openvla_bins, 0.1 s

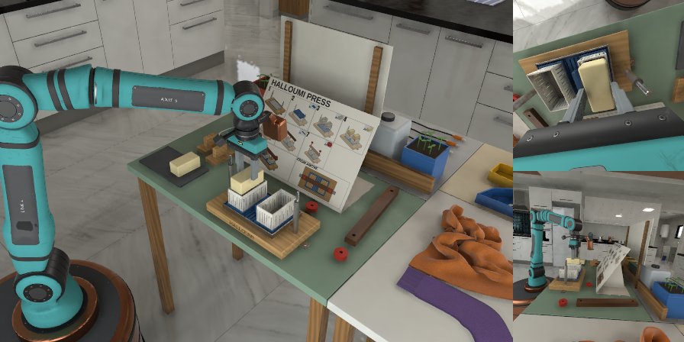R -26 1 1309, 0 81 59, -72 -40 56, 45. Camera 913, 0 -81 -59

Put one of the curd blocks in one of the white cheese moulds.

128 133 132 128 128 128 91
